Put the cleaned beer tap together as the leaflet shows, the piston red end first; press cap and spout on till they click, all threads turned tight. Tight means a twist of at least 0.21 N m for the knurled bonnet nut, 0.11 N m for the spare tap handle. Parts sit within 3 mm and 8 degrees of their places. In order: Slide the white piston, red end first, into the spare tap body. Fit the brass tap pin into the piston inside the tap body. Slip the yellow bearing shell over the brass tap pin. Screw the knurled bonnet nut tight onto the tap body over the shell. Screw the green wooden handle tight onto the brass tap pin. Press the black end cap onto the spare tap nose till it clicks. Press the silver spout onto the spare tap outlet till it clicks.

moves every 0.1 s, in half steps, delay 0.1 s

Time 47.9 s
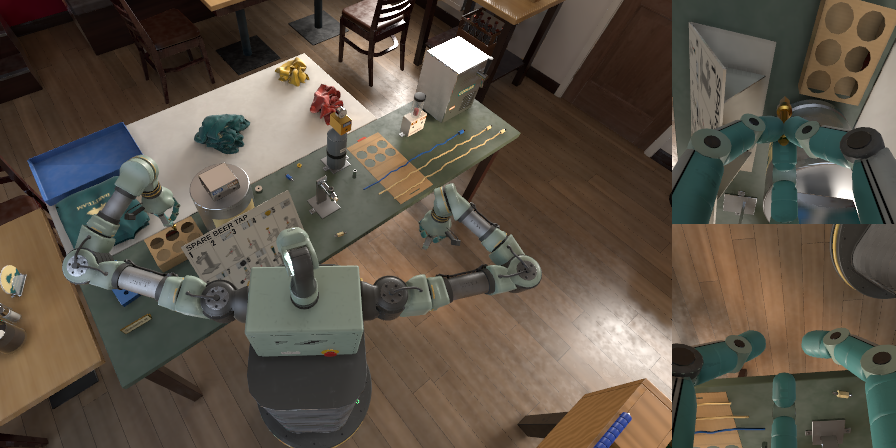C558 R600780410500600499400500502031t500476647i520512647m480512646e645734352 L385762426500600499403500525001t500508646i507496646m492496646e358730374

B537440432
B537441432
B536442434
B535445438
B532449442
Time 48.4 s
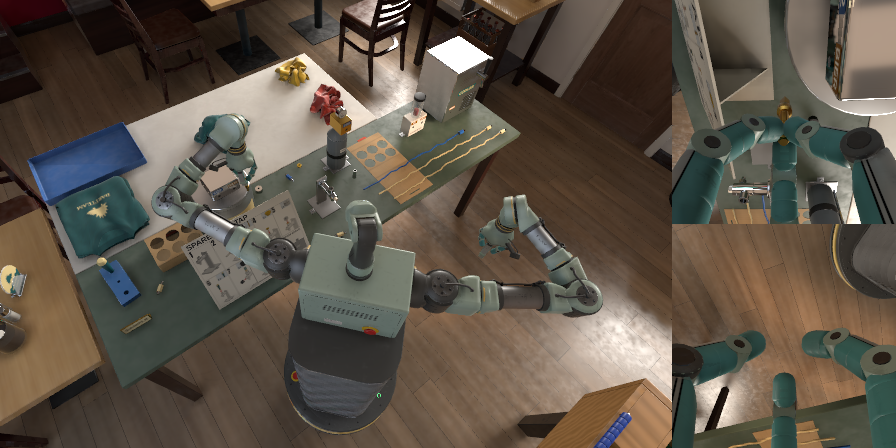C558 R648780399500600500404500526031t500476647i520512647m480512646e677734333 L443761466500600499412500547001t500508646i507495646m492496646e404730422

B528455449
B524462456
B520470466
B514479475
B508488486
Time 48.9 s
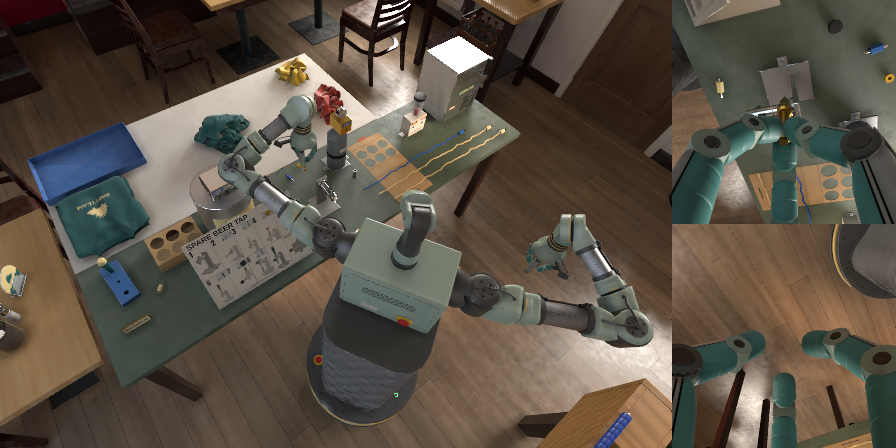C558 R678780385499600500409500542031t500476647i520512647m480512646e694734317 L487761484499600500421499561001t500508646i507495646m492496646e437730445

L492500499502500498500
hold
hold
hold
hold
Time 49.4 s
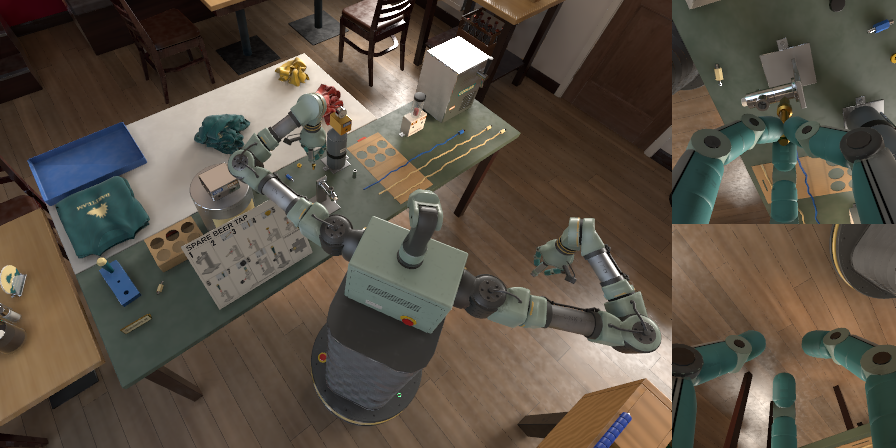C558 R679779383500600500410500543031t500476647i520512647m480512646e695734316 L490761485500600500422500562001t500508646i507495646m492496646e439730446

L514508498500508500500
L522522495500518500500
L537546491500536500500e512510514
L553564488498552500500
L565578487498562498500
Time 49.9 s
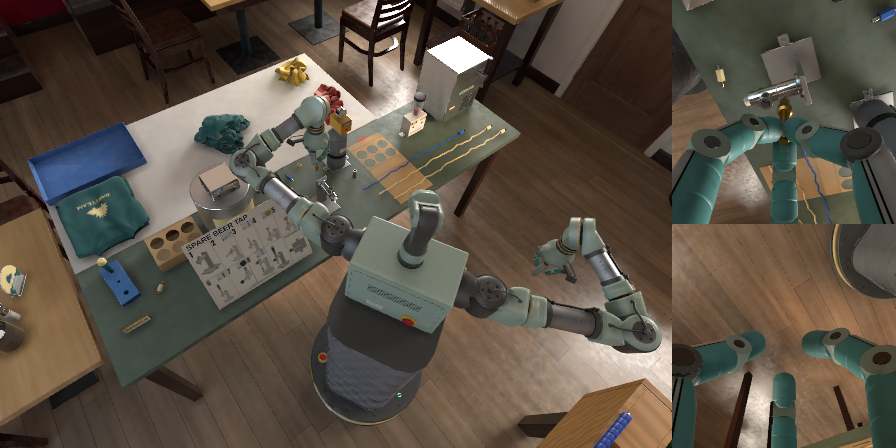C558 R680780384500600500410500543031t500476647i520512647m480512646e695734316 L495767485500600500431500572001t500508646i507495646m492496646e441732448

L567580487498562498500
L557566490500552498500
L539546492500536498500
L519522493500520498500
hold
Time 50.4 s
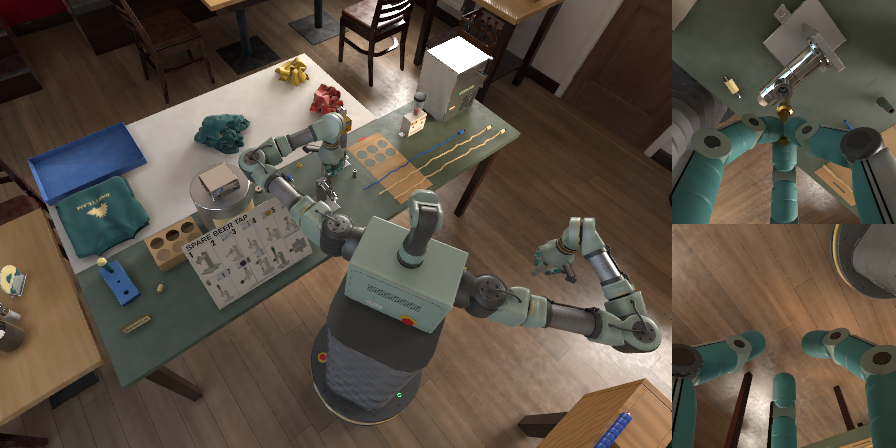C558 R680780384500600500410500543031t500476647i520512647m480512646e695734316 L507782483500600498463502593001t500508646i507495646m492496646e445737453

L499498496
hold
hold
L500502500
L498510498500502500500
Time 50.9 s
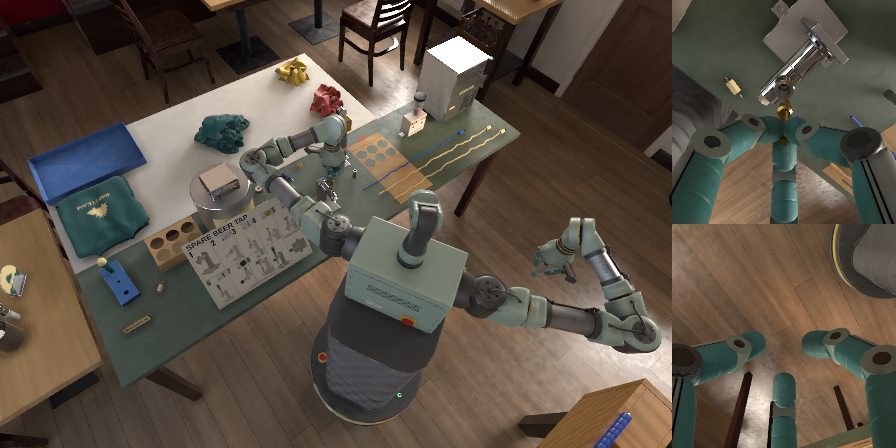C558 R680780384500600500410500543031t500476647i520512647m480512646e695734316 L507782483501600498465502594001t500508646i507495646m492496646e445737453

L498522498
L498530498
L498536498
L498538498
L498540498
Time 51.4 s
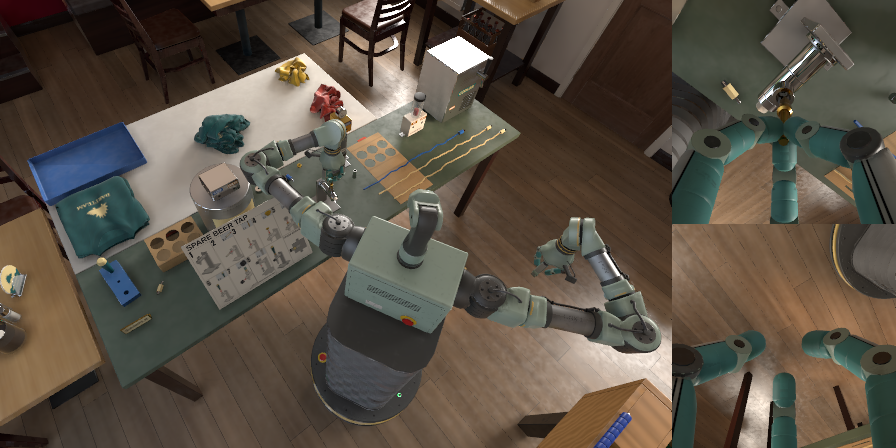C558 R680780384500600500410500543031t500476647i520512647m480512646e695734316 L507788483500600498466502594001t500508646i507495646m492496646e445739453

L500538498
L500532498
L500522498
L500512498
hold
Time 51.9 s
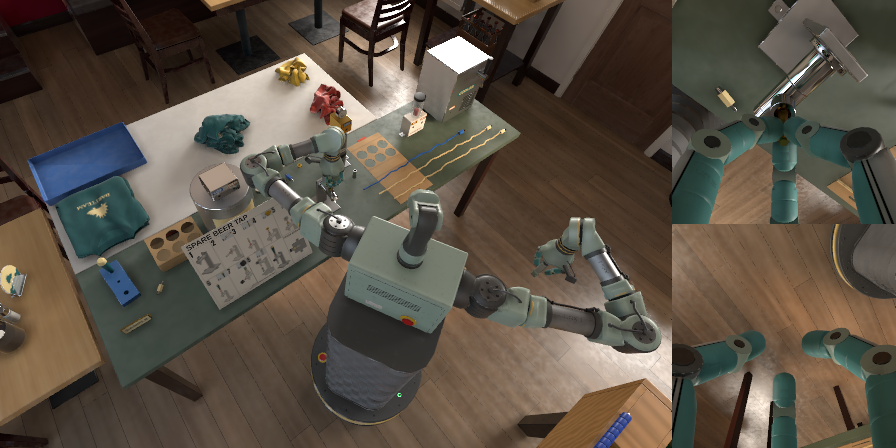C558 R680780384500600500410500543031t500476647i520512647m480512646e695734316 L507796483500600498466502594001t500508646i507495646m492495646e444743452

hold
hold
hold
hold
Li482512487
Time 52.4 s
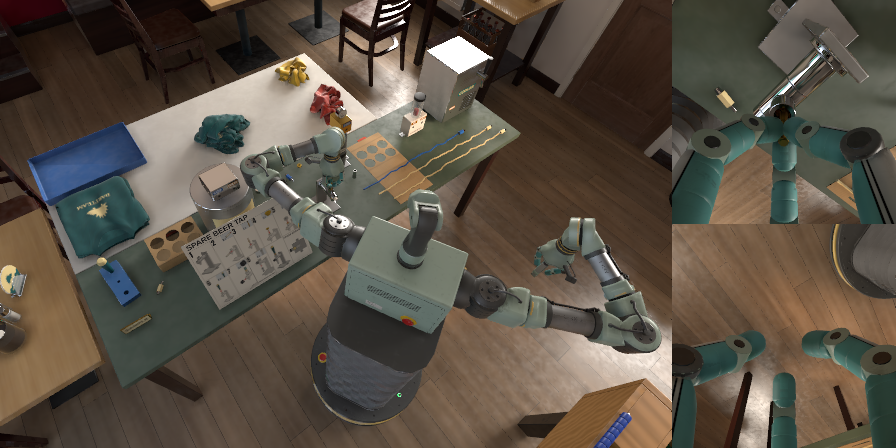C558 R680780383500600500410500543031t500476647i520512647m480512646e695734316 L507796483500600498466502594001t500508646i507495646m492495646e444743452

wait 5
Lt500486492i483511488m518509488
L498500498500500502500t500493497i491506495m509505495
Lt500501500i500500501m500501500
Lt500502500i501499500m499499500
Lt500503500i502499500m498499500
